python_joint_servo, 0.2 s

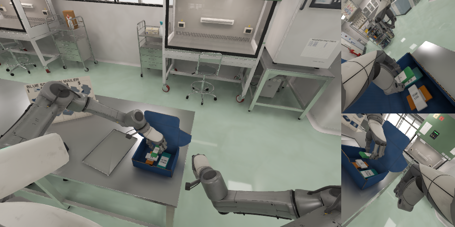R joints 74 75 -118 134 -15 -49 112, 525 -206 164, 24 9 -97, 90 35 26, 0, tips 23 48 87, 19 51 134, 7 47 81, -11 44 72. L joints 88 42 -117 86 -21 24 91, 603 17 126, 6 -4 -100, 7 100 -3, 29, tips 14 -25 134, 25 -70 135, 7 -70 136, -11 -66 131. Torso joints 787. Base. Camera 83 -193 894, 72 19 -66, 28 -96 3
right.servo_j([1.299, 1.316, -2.063, 2.337, -0.270, -0.848, 1.955])
right.gripper.move(0.000)
right.move_thumb(0.023, 0.048, 0.087)
right.move_index(0.019, 0.051, 0.134)
right.move_middle(0.007, 0.047, 0.081)
right.move_ring(-0.011, 0.044, 0.072)
left.servo_j([1.536, 0.728, -2.041, 1.502, -0.367, 0.422, 1.587])
left.gripper.move(0.029)
left.move_thumb(0.014, -0.025, 0.134)
left.move_index(0.025, -0.070, 0.135)
left.move_middle(0.007, -0.070, 0.136)
left.move_ring(-0.011, -0.066, 0.131)
torso.move(0.787)
base.move(0.000, 0.000, 0.000)

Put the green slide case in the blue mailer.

right.servo_j([1.300, 1.315, -2.063, 2.337, -0.269, -0.848, 1.955])
right.move_thumb(0.022, 0.048, 0.088)
right.move_index(0.019, 0.052, 0.135)
right.move_middle(0.007, 0.048, 0.080)
right.move_ring(-0.011, 0.043, 0.072)
left.servo_j([1.526, 0.637, -2.049, 1.444, -0.347, 0.359, 1.630])
left.gripper.move(0.014)
left.move_thumb(0.014, -0.045, 0.129)
left.move_index(0.024, -0.060, 0.132)
left.move_middle(0.006, -0.063, 0.134)
left.move_ring(-0.011, -0.064, 0.131)
